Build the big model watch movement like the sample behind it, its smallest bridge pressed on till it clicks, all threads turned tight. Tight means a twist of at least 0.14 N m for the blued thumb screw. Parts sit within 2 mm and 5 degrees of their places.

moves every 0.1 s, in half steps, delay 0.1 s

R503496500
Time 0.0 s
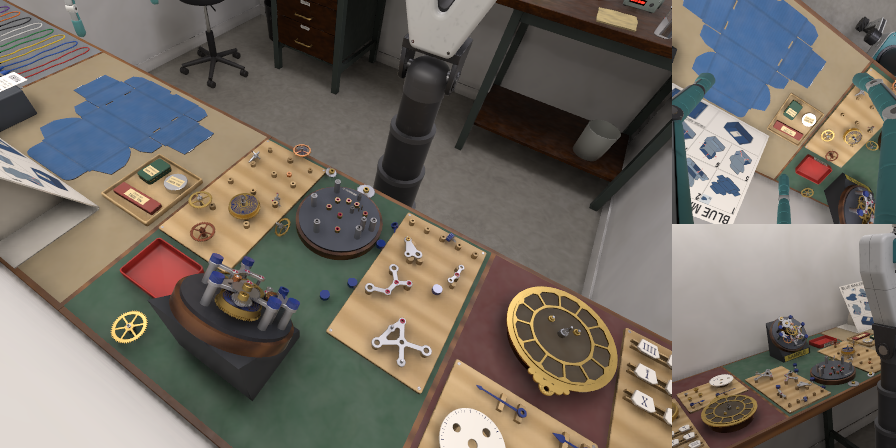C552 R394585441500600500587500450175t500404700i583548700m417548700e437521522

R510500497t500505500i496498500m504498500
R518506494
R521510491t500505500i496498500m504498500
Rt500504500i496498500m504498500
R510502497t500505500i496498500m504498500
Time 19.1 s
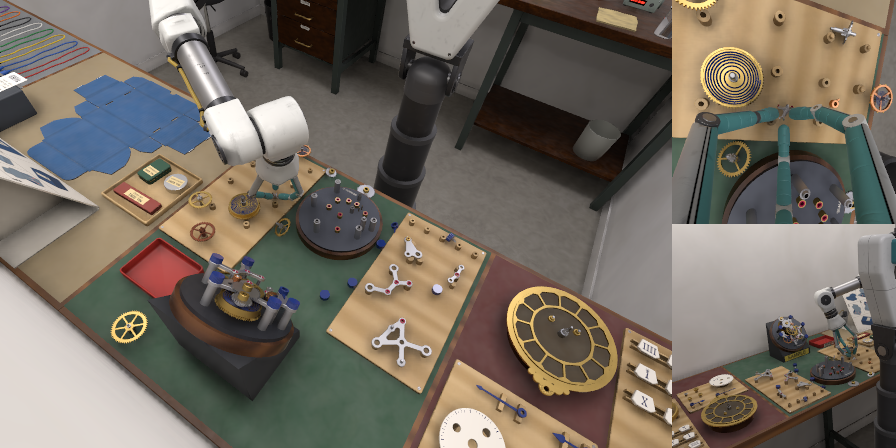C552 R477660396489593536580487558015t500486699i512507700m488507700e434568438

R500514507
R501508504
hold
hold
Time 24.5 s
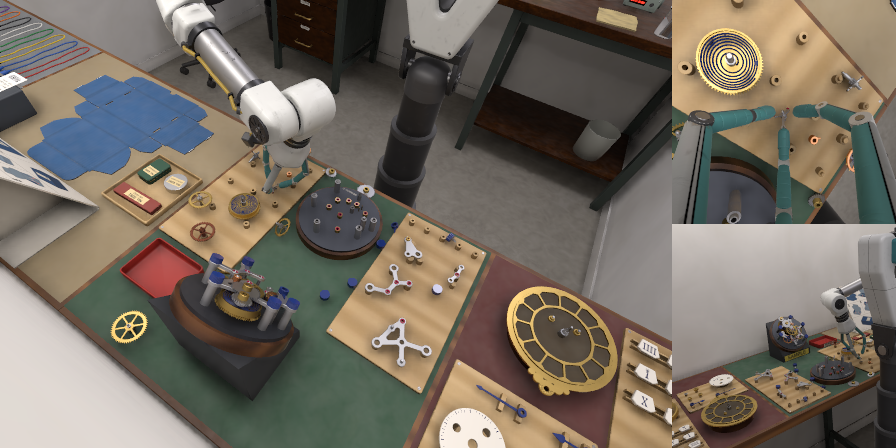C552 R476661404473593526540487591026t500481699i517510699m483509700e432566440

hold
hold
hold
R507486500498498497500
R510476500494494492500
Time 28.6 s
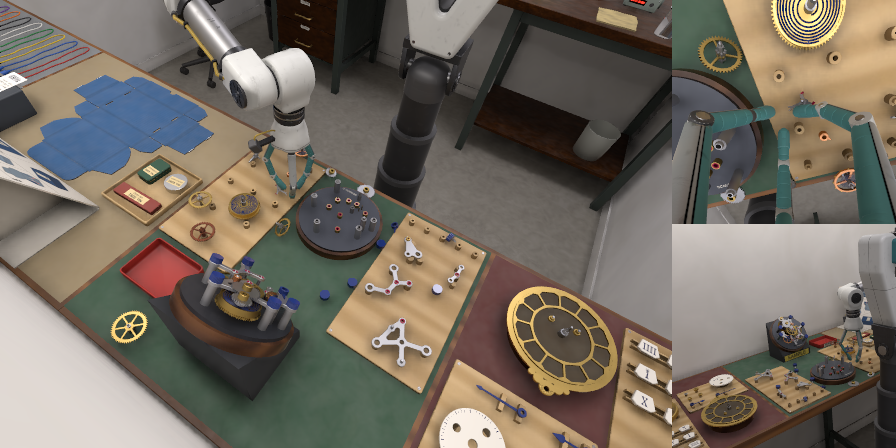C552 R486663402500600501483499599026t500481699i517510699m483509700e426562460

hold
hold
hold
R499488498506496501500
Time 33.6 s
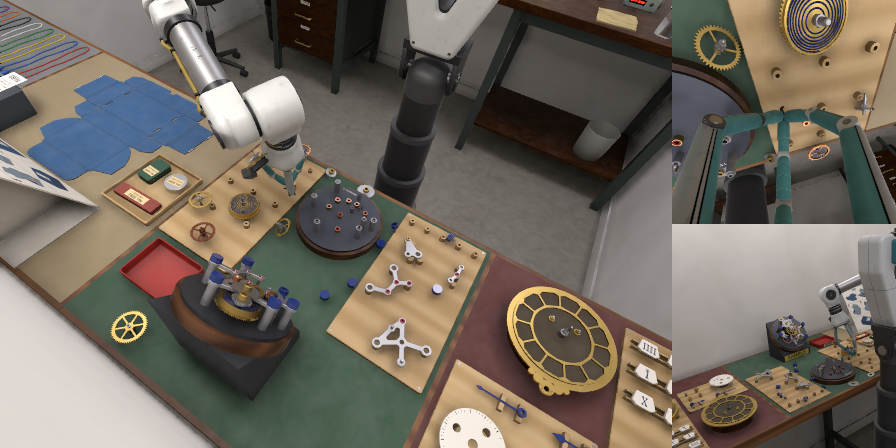C552 R486655400501594533473469591000t500493699i506503699m495502699e431561441

R629458481470536510500
R634480481469538509500
R635498482469538506500
R623512484472536503500
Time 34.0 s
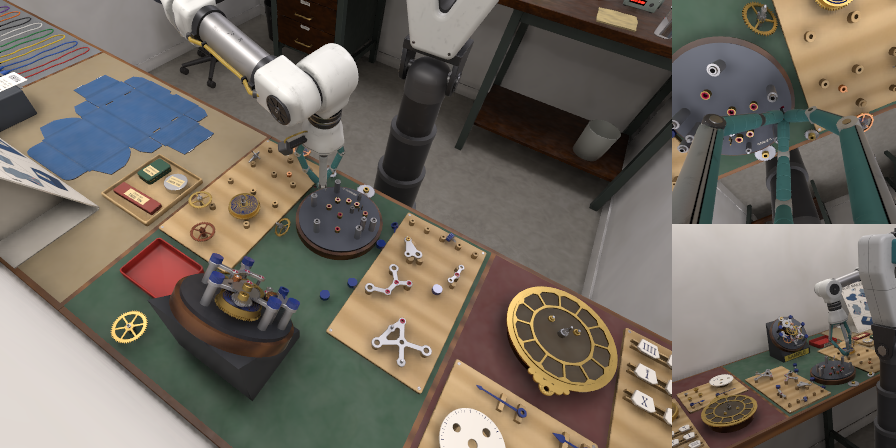C552 R505649396500599517493483598000t500493699i506503699m495502699e433562434

R609520487474532502500i494496497m505498498e539534450
R587520489480526500500
R567518492483520501500
R542512496
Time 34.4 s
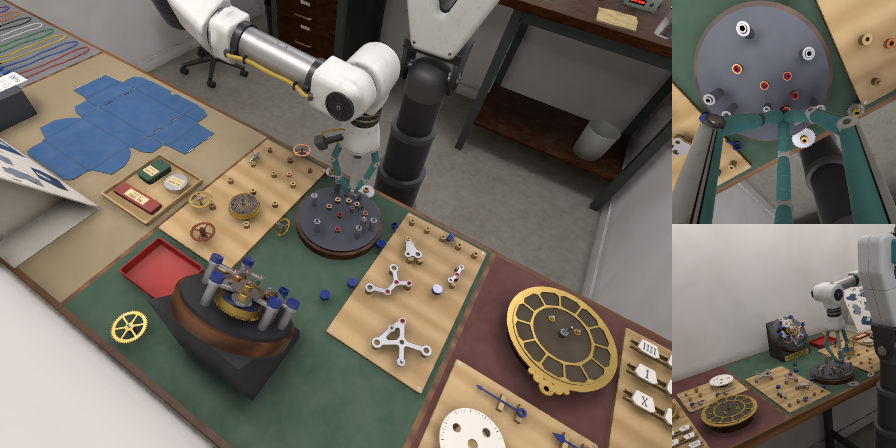C552 R521652392500600504509496599000t500493699i506503699m495502699e440567425

hold
R510500500
hold
hold
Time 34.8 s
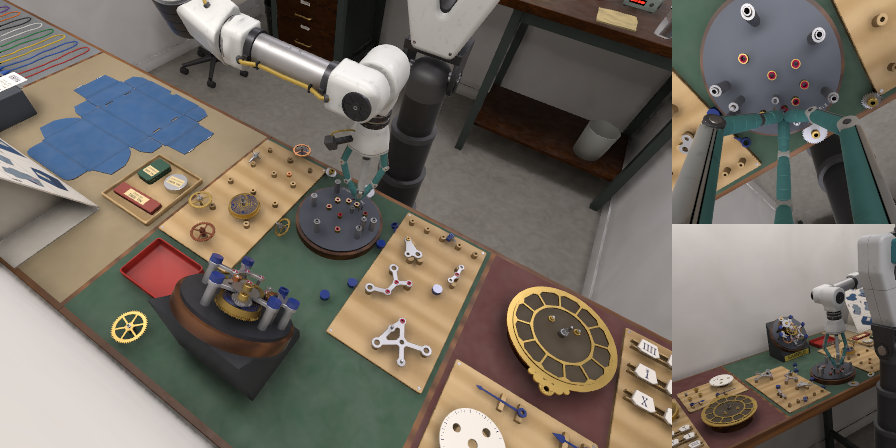C552 R525653391500600500513500599000t500493699i506503699m495503699e443570422

hold
R504502502497500500500i495495498
R504508505497498500500
R504512505496498501500
R504512505497498500500
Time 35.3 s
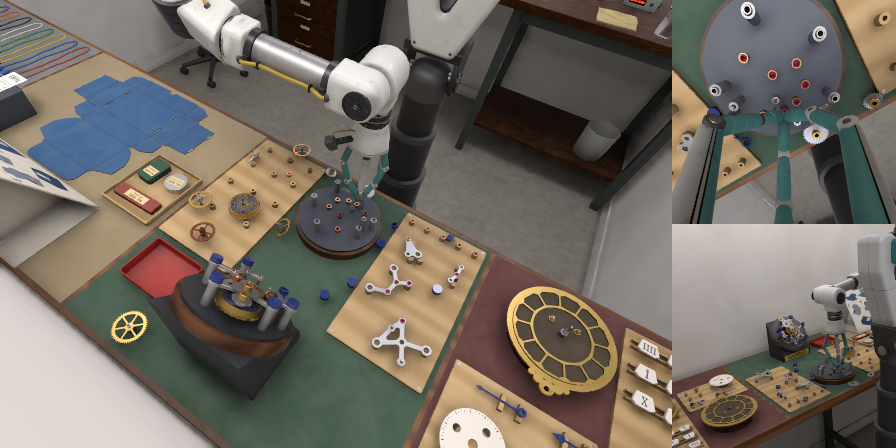C552 R525654392500600499513501599000t500493699i506503699m495503699e443570423

R502510503
R501508502
R501508502
R503506500
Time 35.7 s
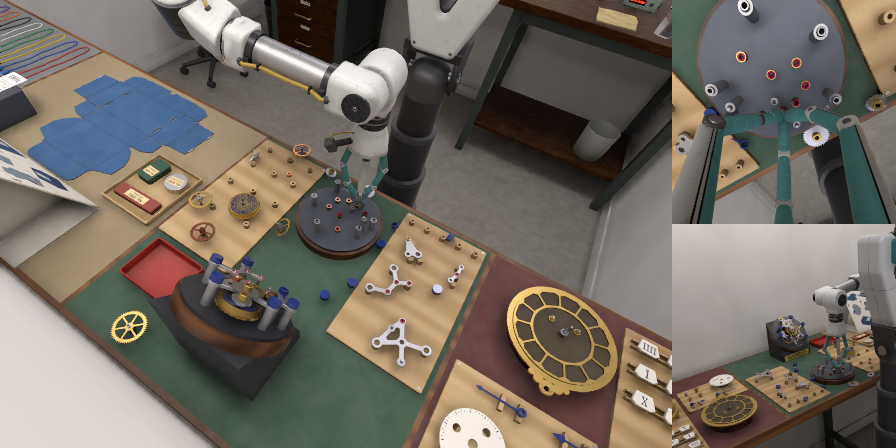C552 R525656392500600498512502599000t500493699i506503699m495503699e443571423

R503506500
R503506500
R503508500
hold
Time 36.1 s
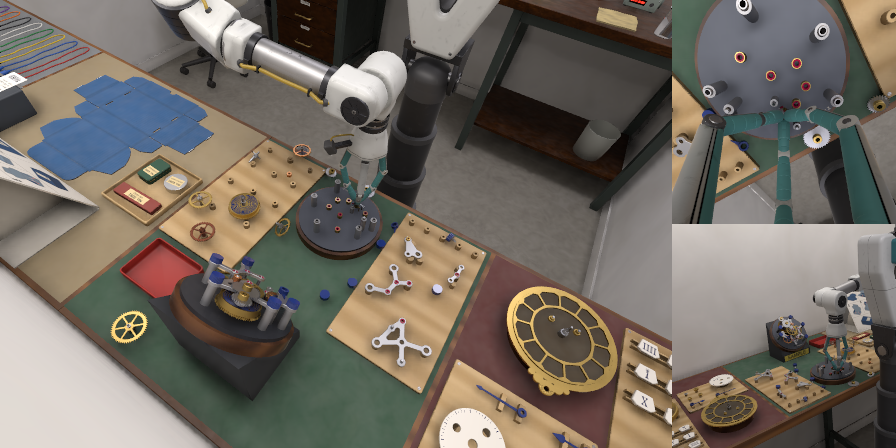C552 R525657392500600498512502599000t500493699i506503699m495503699e443571424

hold
hold
hold
Rt500503499i495497498m502499499
R503496500
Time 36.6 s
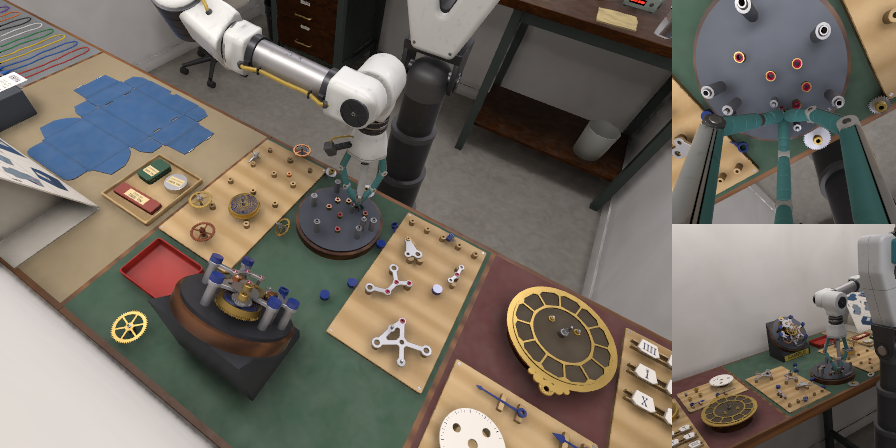C552 R525658392500600498512502599000t500493699i506503699m495503699e443572424

R503494500500502500500
R503494500500512500500
R503496500501520502500
R503500500501520502500
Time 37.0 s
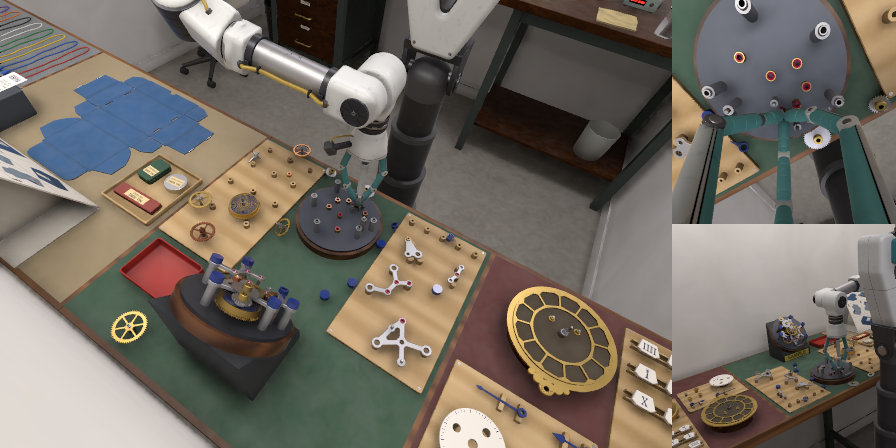C552 R525657392501600498514502599001t500493699i506503699m494503699e443572424

R503502500
hold
hold
hold
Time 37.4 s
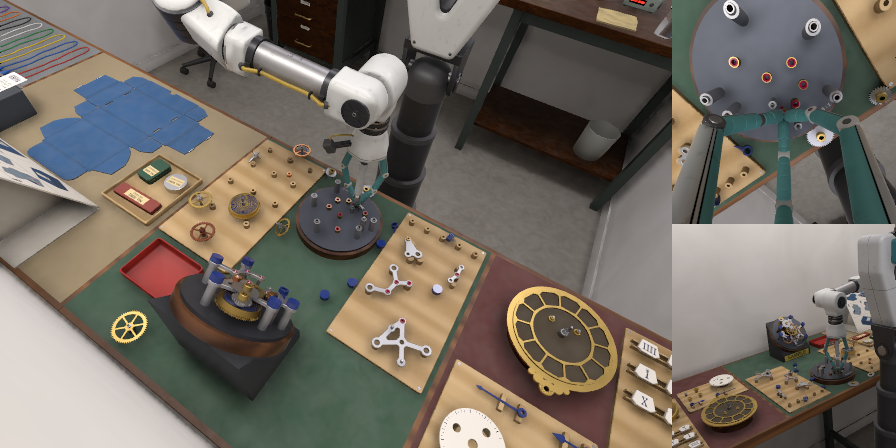C552 R525658392500600499522501598001t500493699i506503699m494503699e443573424

Rt500502499i497498498m502498499
Rt500501500i499499500m501500500
Rt500499500i501500500m499500500
Rt500499500i501501500m499501500
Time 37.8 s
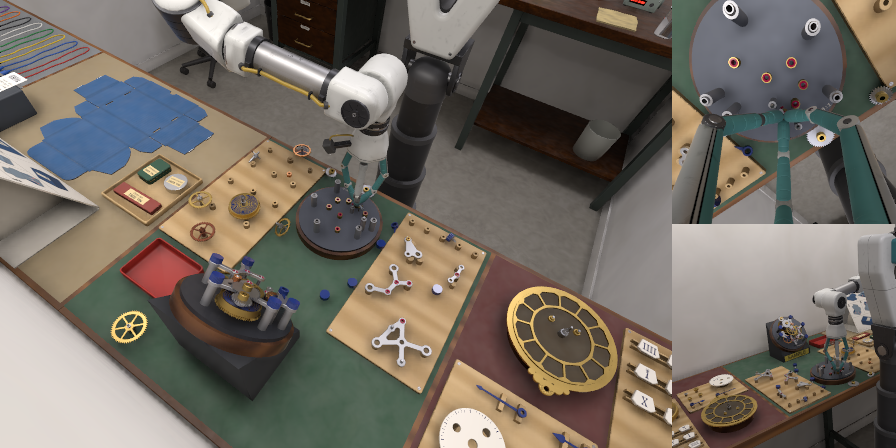C552 R525658392500600499522501597002t500492699i506503699m494503699e443573424

Rt500498500i502501500m498501500
Rt500497500i502501500m497502500
Ri503502500m497502500
Rt500498500m497502500
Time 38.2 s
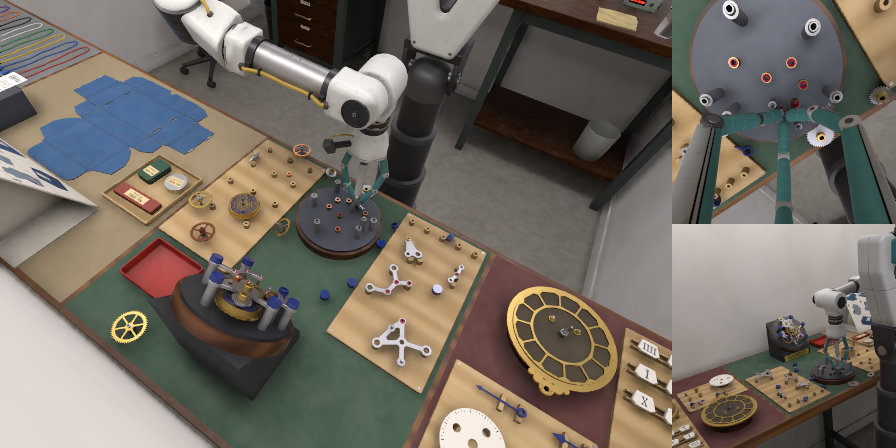C552 R525658392500600499522501597006t500490699i508505699m492504699e443573424

R503494500
R503478500
R503462500
R503450500502500499500
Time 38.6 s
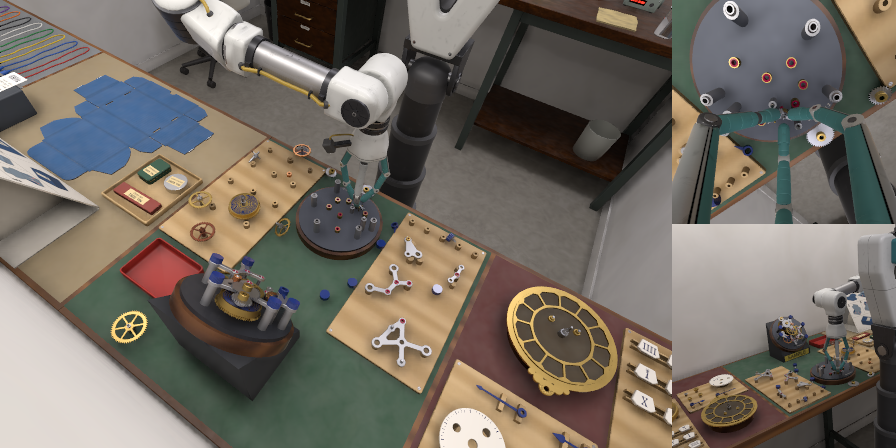C552 R525657392500600499522501597012t500488699i510506699m489506699e443573424

R504450502503500500500
R503462500
hold
R503490500
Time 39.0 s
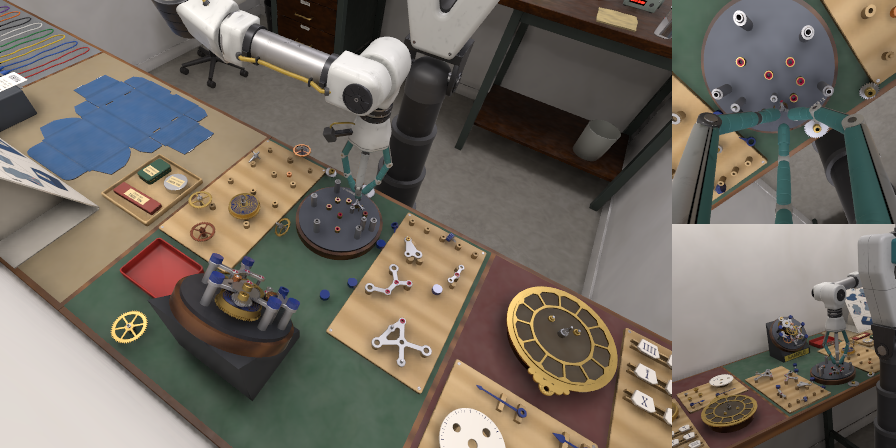C552 R525650392500600500522500597012t500488699i510506699m489506699e443570423

hold
hold
hold
Rt500494502i505503502m495503502
Rt500472506i524514506m477514506
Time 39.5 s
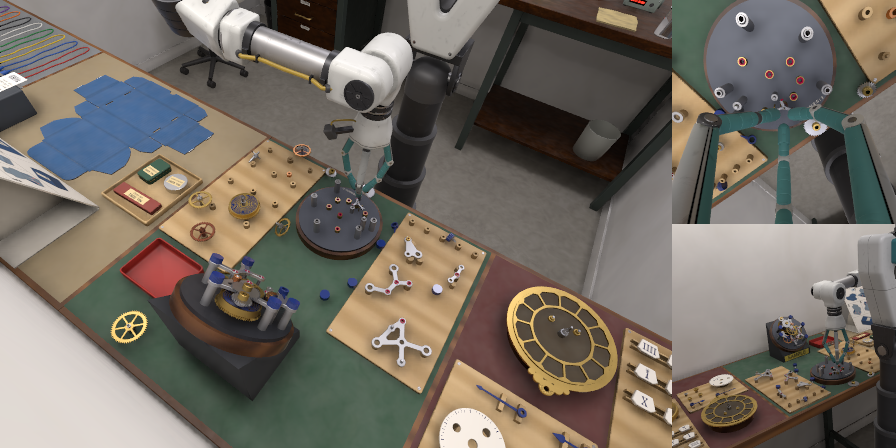C552 R525649392500600500522500597012t500488699i511506699m489506699e443569422

Rt500443506i549528506m451528506
Rt500432499i561535499m439535499
Rt500447494i548528494m451528494
Rm474515493
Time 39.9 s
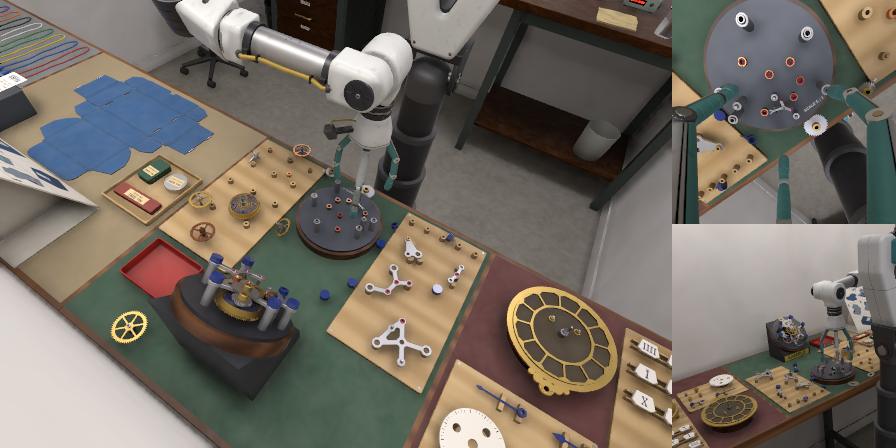C552 R525649392500600500522500597144t500420704i567539705m432539705e443569422

hold
Rt500498499
hold
R504484499t500504500i496498500m504498500
R506460498t500506500m505497500
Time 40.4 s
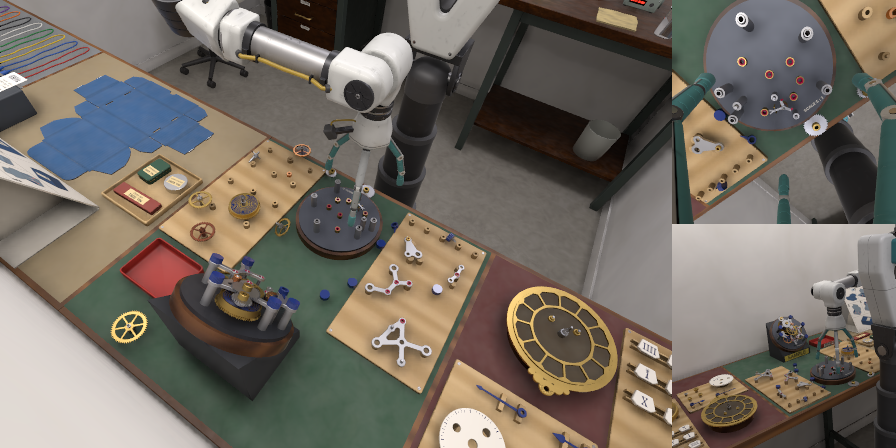C552 R525649392500600500522500597175t500404700i583548700m416548699e443569422

R515436493500498500500t500510500i492495499m509495500
R525424486t500502501i498499501m503498501
R537426476500496500500t500505501i493496502m508496502e520464454
R550434467t500504500i498499500m503499500e532468443
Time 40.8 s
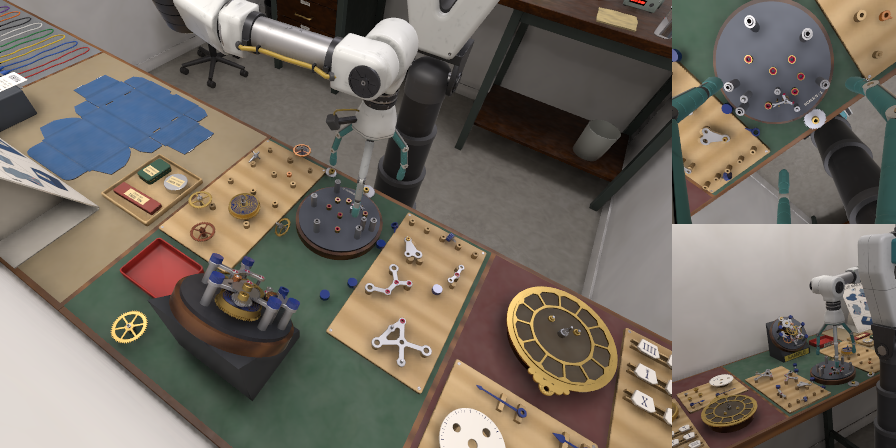C552 R526641391500600500522500598161t500413700i575544700m425543700e443566420

R560448459500496500500t500509499i493496499m507496499
R569460455500496500500t500509499i494497498m506496498
R574474451500496500500t500510499i492495499m508495499
R575484450500496500500t500511500i491495500m510494500
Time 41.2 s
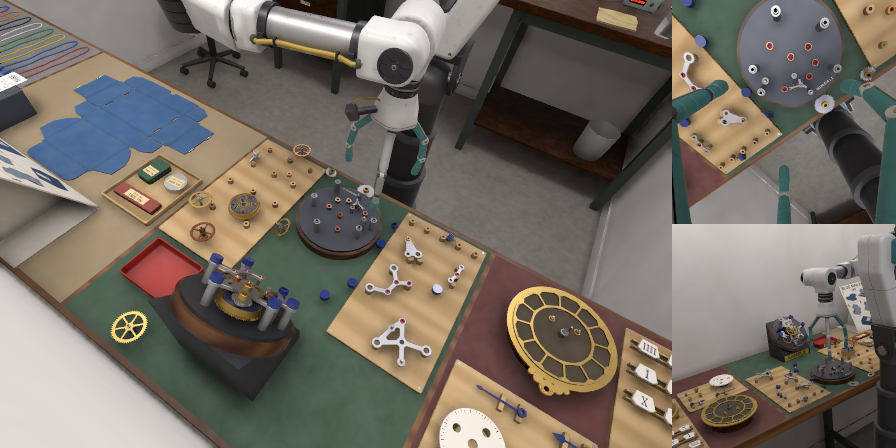C552 R534633385500600500520500598145t500421700i569540700m432539700e450562410

R577492449500496500500t500512500i490494500m511494500
R577496449500496500500t500512500i490494500m511494500
R577502449t500512500i491494500m510494500
R577508449500496500500t500512500i490494500m510494500
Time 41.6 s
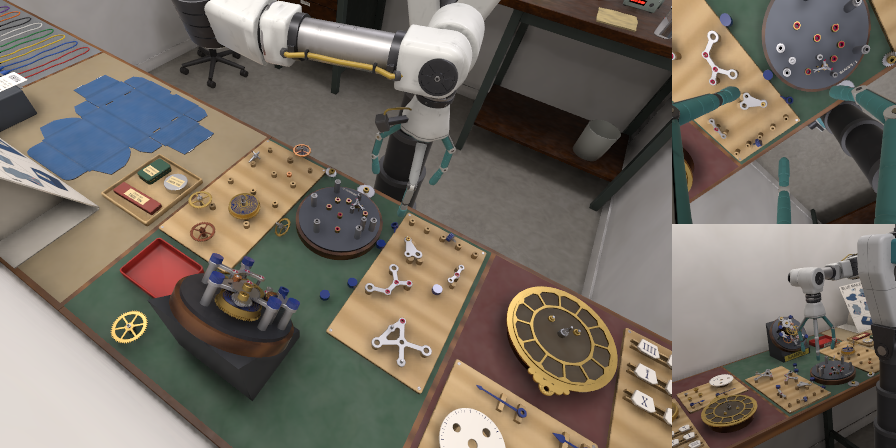C552 R546631377500600500518500598116t500437700i557533700m445532699e461562400

R575518450t500512500i490494500m511494500
R572526452497496500500t500510500i490494500m510494500
R569538455497496500500t500512493i490494500m510494494
R564546459t500505500i490494492m505497500
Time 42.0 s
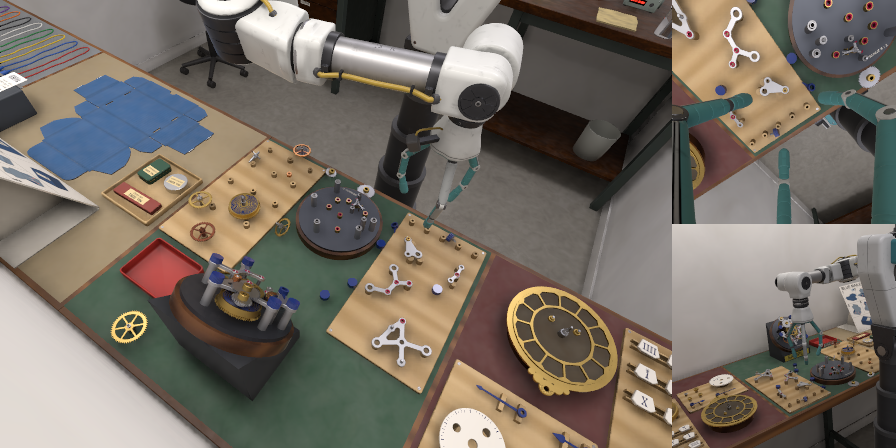C552 R557633369500600501516499599086t500452699i545525700m458524699e472563392

R561554461500496500500t500507488i489494482m506497488
R555560463500496500500t500506485i494497486m505497485
R552566465t500511472i494497477m509495472
R550568467499496498500t500509485i495497490m506496487
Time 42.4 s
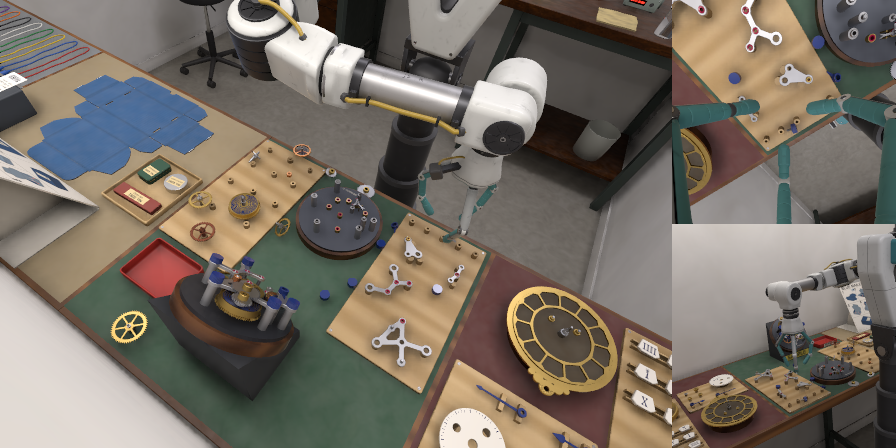C552 R566641362500600501514499599060t500463687i530517684m469518687e482567389

R550570467497496500500t500503500i495497495m503498500
R550570467497496500500t500500497i500500495m500500496
R550568467497496500500t500505494i495497493m505497492
R548568468t500509492i493496494m507496491
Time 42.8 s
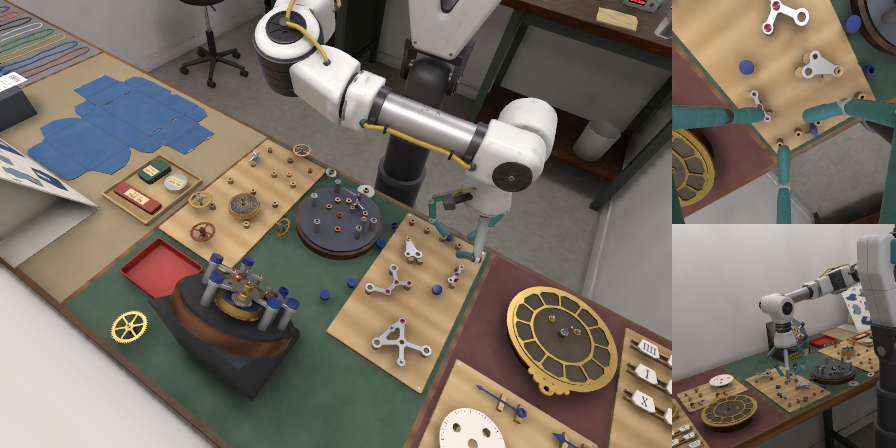C552 R574652357500600501512499599047t500470675i525514673m474515676e491572387

R545562470499496498500t500499498i500500498m499501497
R539556475t500504498i495497498m504498498
R529540482t500503500i498499500m502499500
Rt500502500i498499500m502499500
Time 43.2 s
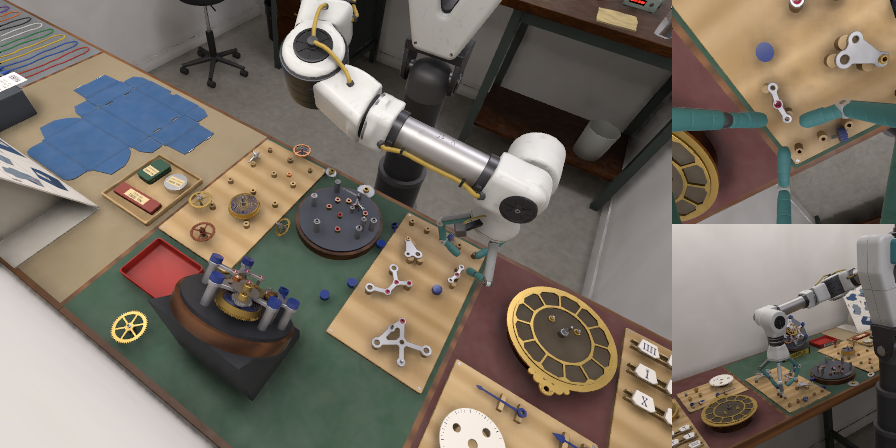C552 R581662352500600500510500600038t500474667i521512667m478513667e500576387

Rt500502499i497498499m503498499
Rt500501501i499500501m502499501
Rt500502500i498499500m502499500
Rt500503499i497499499m502499499
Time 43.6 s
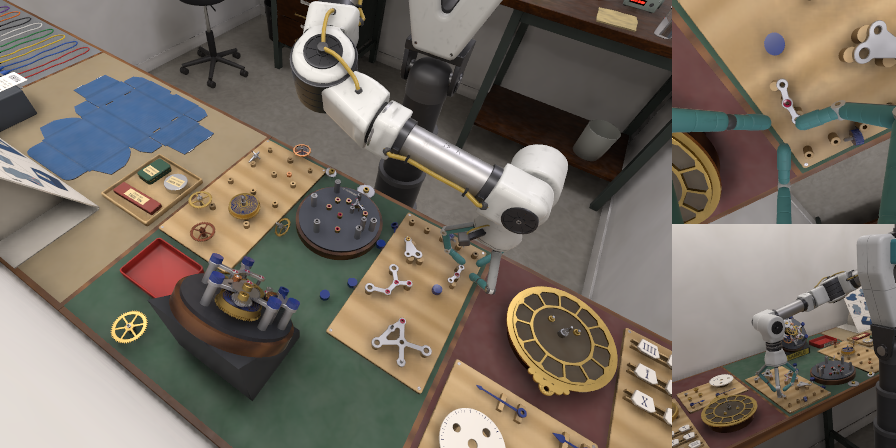C552 R583665350500600500509500600028t500479667i517510667m482510667e502578387

Rt500501500i501500500m500500501
Rt500500501
hold
R500500500
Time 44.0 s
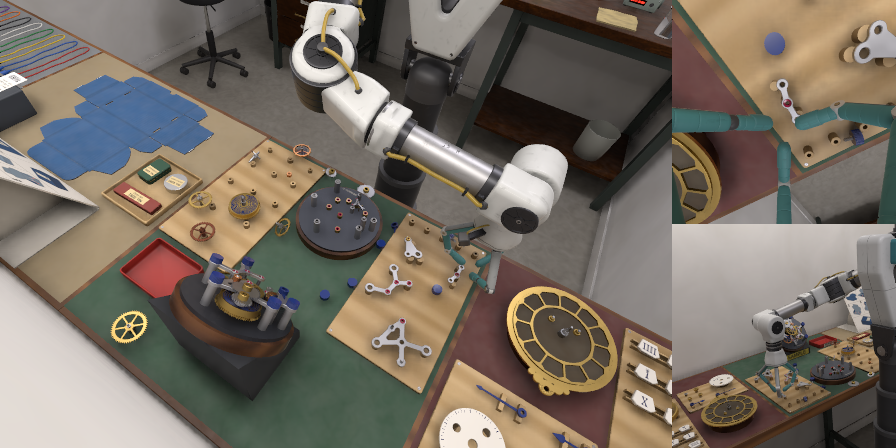C552 R583665350500600500509500600028t500480668i518510667m482510668e502578387

hold
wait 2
R501496502
R501482502
R501468502
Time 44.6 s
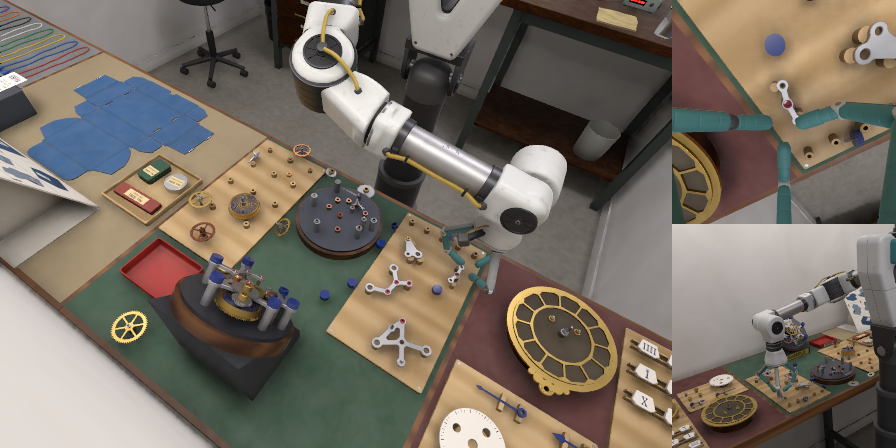C552 R582666350500600500509500600028t500480668i518510667m482510668e502578387

R501456502
R501456502
R501466502
hold
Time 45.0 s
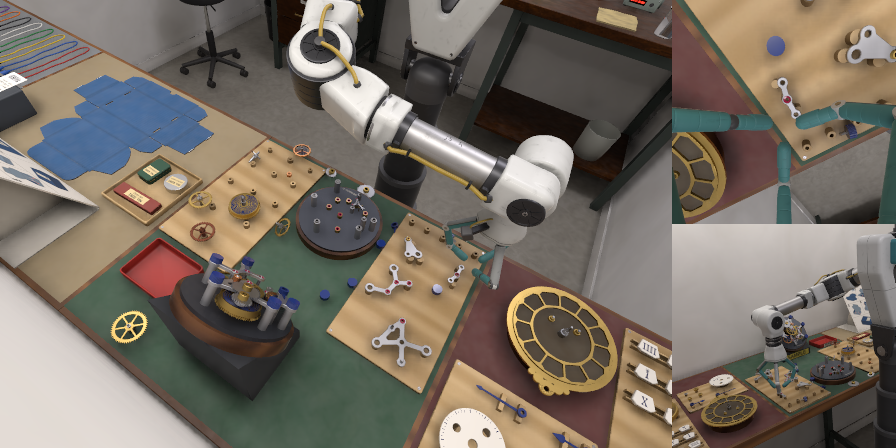C552 R582660350501600500509500600028t500480668i518510667m482510668e501575386

hold
hold
hold
Rt500499500i500500501
Rt500491510i507504511m493504510
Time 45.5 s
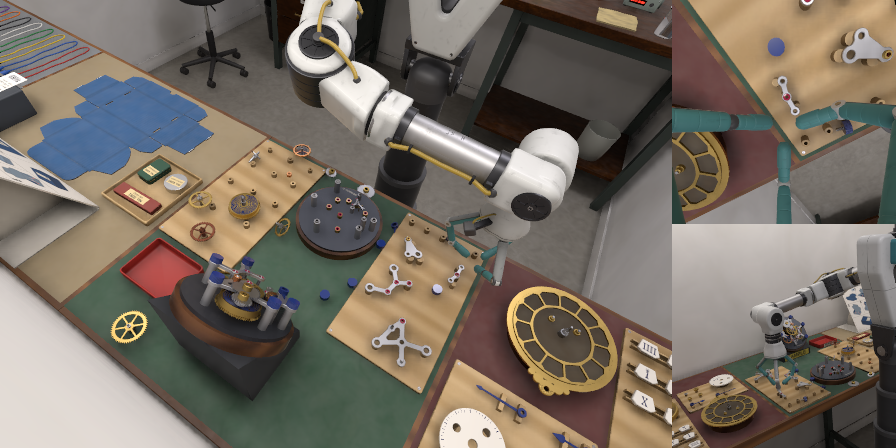C552 R582658350500600500509500600028t500480668i518510667m482510668e501574385

Rt500467526i527516527m473515526
Rt500442530i550529530m450529530
Rt500443520i554531519m445531519
Rt500466506m464521505
